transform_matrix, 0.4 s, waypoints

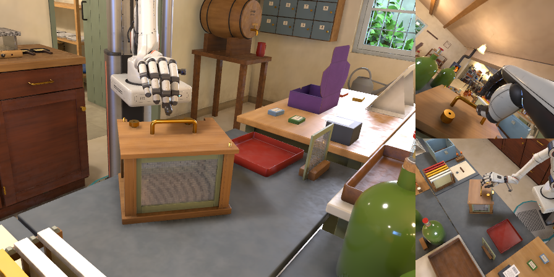R 688 -155 998, 74 -17 -65, 63 -14 76, 27, tips 21 42 177, 30 91 178, 6 91 178, -18 92 173, -39 94 155. Base. Camera 1535 -537 1282, -79 48 -38, 49 87 8
matrix: 0.223 0.635 0.740 0.688 0.975 -0.142 -0.172 -0.155 -0.004 0.760 -0.650 0.998; gripper: 0.027; thumb: 0.021 0.042 0.177; index: 0.030 0.091 0.178; middle: 0.006 0.091 0.178; ring: -0.018 0.092 0.173; little: -0.039 0.094 0.155
base: 0.000 0.000 0.000

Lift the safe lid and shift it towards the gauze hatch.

matrix: 0.215 0.638 0.740 0.720 0.977 -0.135 -0.167 -0.152 -0.007 0.758 -0.652 0.958; gripper: 0.028; thumb: 0.022 0.042 0.177
